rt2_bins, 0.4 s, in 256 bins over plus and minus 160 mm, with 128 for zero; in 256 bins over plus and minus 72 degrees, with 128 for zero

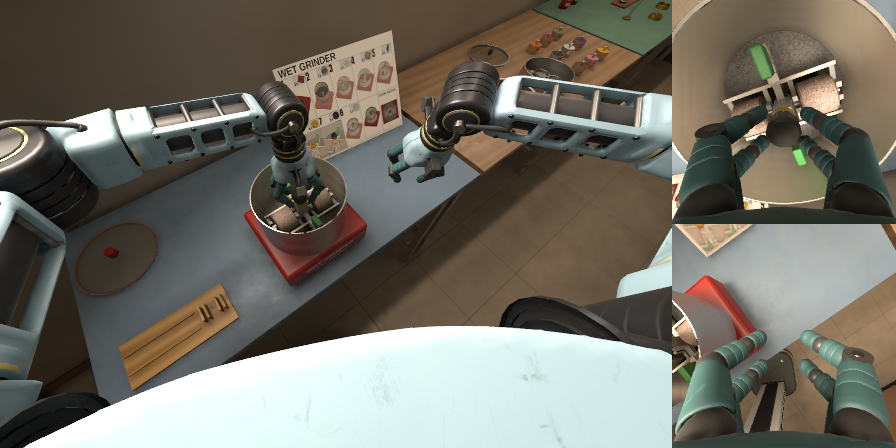R 448 -237 255, 30 0 -95, -16 -99 -5, 34, tips 18 -25 131, 19 25 131, -19 25 131, -19 -25 131. L 476 6 194, 0 0 -100, -11 99 0, 33, tips 18 24 131, 19 -25 131, -19 -24 131, -19 24 131. Base. Camera 119 -14 678, 47 -9 -88, -19 -98 0

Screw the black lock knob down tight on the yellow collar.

0 128 128 128 128 128 128 176 128 128 128 128 128 128 128 128 128 128 128 128 127 128 129 128 128 125 191 128 125 128 128 132 128 128 132 129 128 125 128 128 128 128
